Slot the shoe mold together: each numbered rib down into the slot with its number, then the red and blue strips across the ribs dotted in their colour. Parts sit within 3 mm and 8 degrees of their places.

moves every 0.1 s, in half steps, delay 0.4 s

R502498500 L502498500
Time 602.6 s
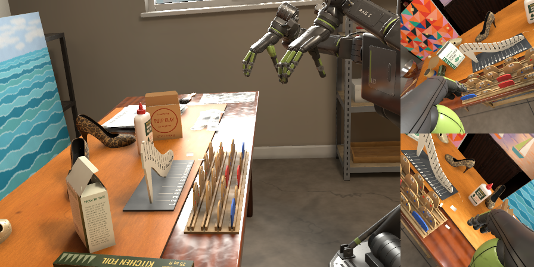C518 R555583676499600500401499484096t515488623i521606624m504606625r487607622l472604602e599566747 L571568574500600500599500516096t515512623i521394624m504394625r487393622l472396602e632550517

hold
Ri501500500r500489501l500498501
Ri502500500m501500500r500458494l502476507
Rm502500500r502437467l506446496
Rm502500500r503449447l507439468
Ri501500500r502476456l505461455
Rr501496479l501489465
Rl500501483
Rr500500498
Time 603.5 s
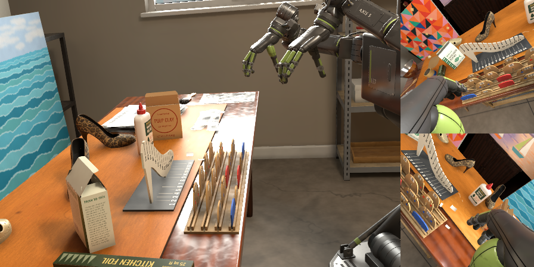C518 R555583676499600500401499484096t515488623i523605624m505606625r488563614l474578609e599566747 L571568574500600500599500516096t515512623i521394624m504394625r487393622l472396602e632550517

R502494500r500501496l501500497 L502494500
R502484500e500486500 L502484500e500486500
R502470500r500500498e500470500 L502470500e500470500
R502456500r500500499e500460500 L502456500e500460500
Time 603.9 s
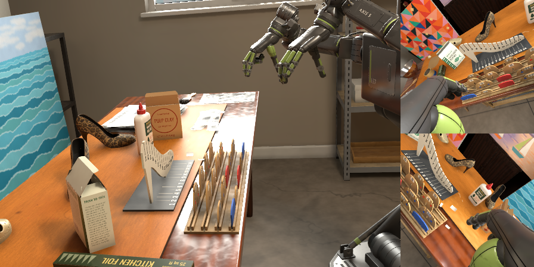C518 R555583676499600500401499484096t515488623i524605624m506606625r490539570l478539563e599566747 L571568574500600500599500516096t515512623i521394624m504394625r487393622l472396602e632550517

R502448500e498456498 L504448499e498456502
R502448500e498456498 L504448499e498456502
R504454499e500458500 L502454500e500458500
R504460501e500460500 L502458500e500460500
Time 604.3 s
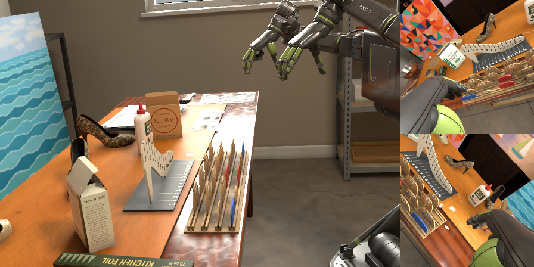C518 R555580676499600500401499484096t515488623i524605624m506606625r490540567l479539560e599563747 L570565574500600500599500516096t515512623i521394624m504394625r487393622l472396602e632547517

R502460502e500460500 L502460502e500460500
R502458500e500460500 L502460502e500460500
R502458500e500462500 L504460499e500462500
R502460500e500462500 L504460499e500462500
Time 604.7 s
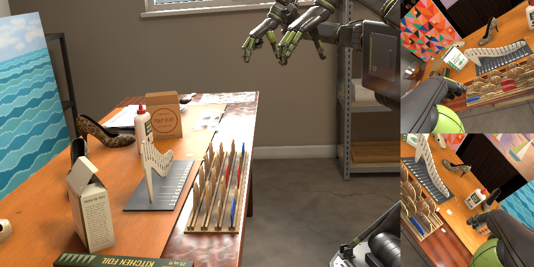C518 R555569675499600500401499484096t515488623i524605624m506606625r490540566l479539560e599553746 L571554574500600500599500516096t515512623i521394624m504394625r487393622l472396602e631537517

R502462500e500464500 L502460500e498462500
R502460500e500460500 L502458500e498460500
R504458499e500460500 L502458500e500460500
R504464499e500464502 L502466500e500464498
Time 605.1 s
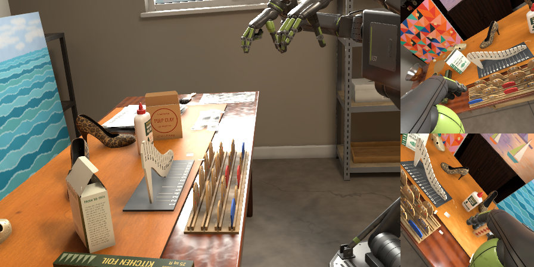C518 R555560676499600500401499484096t515488623i524605624m506606625r490540566l479539560e599545747 L571546574500600500599500516096t515512623i521394624m504394625r487393622l472396602e632528517

R504476499e502472502 L504478499e502472498
R502490500 L504490499
hold
hold
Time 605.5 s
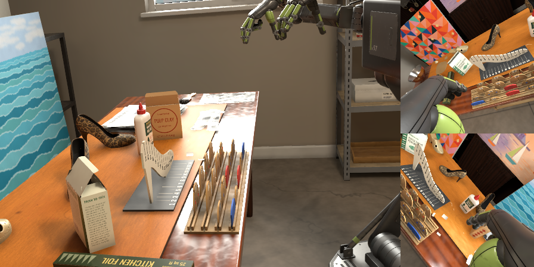C518 R555552676499600500401499484096t515488623i524605624m506606625r490540566l479539560e599536747 L570537574500600500599500516096t515512623i521394624m504394625r487393622l472396602e631520517

hold
hold
B501501500
B505506503
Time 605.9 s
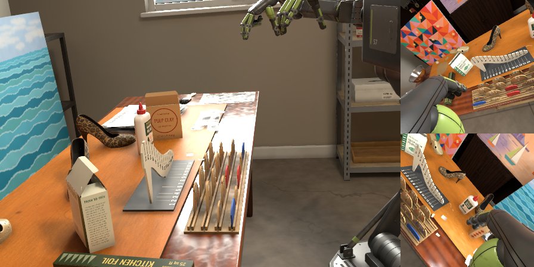C518 R555550676500600500401500484096t515488623i524605624m506606625r490540566l479539560e599533747 L571535574500600500599500516096t515512623i521394624m504394625r487393622l472396602e632516517

B511513507
B518522511
B525531515
B531538519
B536543521
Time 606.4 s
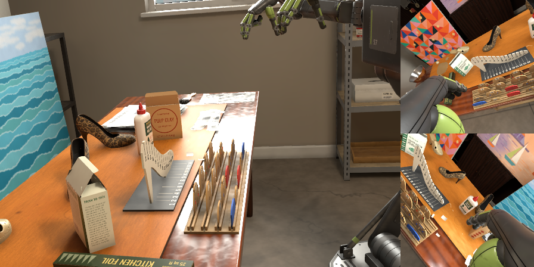C518 R555549675499600499401499484096t515488623i524605624m506606625r490540566l479539560e598533746 L571534573500600499599500516096t515512623i521394624m504394625r487393622l472396602e632516515

B538547523
B541551525
B541552525
B542552525
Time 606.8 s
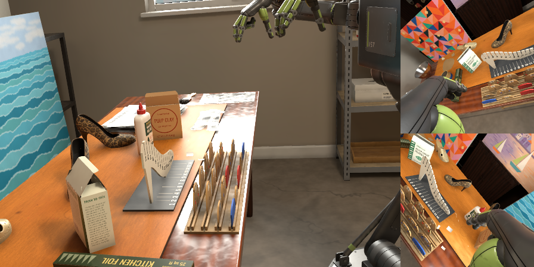C518 R546549655499600499402499479096t515488623i524605624m506606625r490540566l479539560e585532728 L566534555500600499598500521096t515512623i521394624m504394625r487393622l472396602e630517500

B540550525
B538547524
B534542521
B530536517
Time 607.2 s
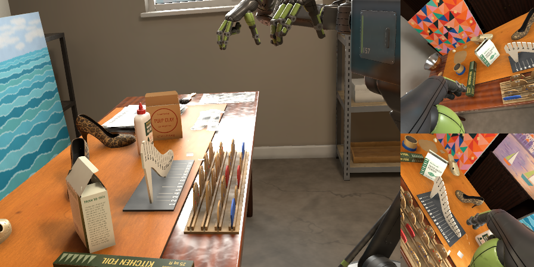C518 R531549622500600499404499472096t515488623i524605624m506606625r490540566l479539560e566533698 L558535523500600500596500527096t515512623i521394624m504394625r487393622l472396602e626516473

B524529514
B518521511
B511513507
hold
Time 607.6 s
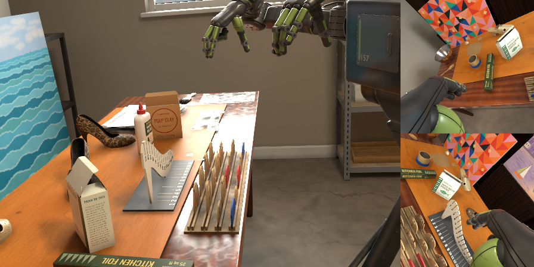C518 R519549588500600500406500465096t515488623i524605624m506606625r490540566l479539560e550533667 L554535490500600500594500534096t515512623i521394624m504394625r487393622l472396602e625516447

hold
B500500500
hold
R501502490498500498500
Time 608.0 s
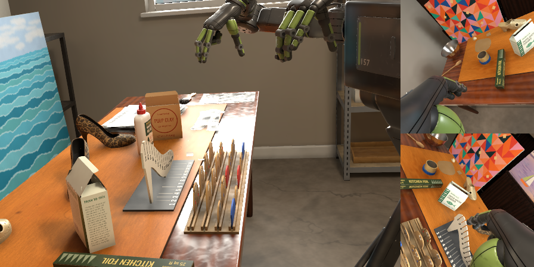C518 R515549571499600500407499462096t515488623i524605624m506606625r490540566l479539560e542533652 L553535475500600500593500537096t515512623i521394624m504394625r487393622l472396602e625516434

R506506483493502495500
R514506482489502489500
R522508481484504486500
R527512476478506483500e505504507
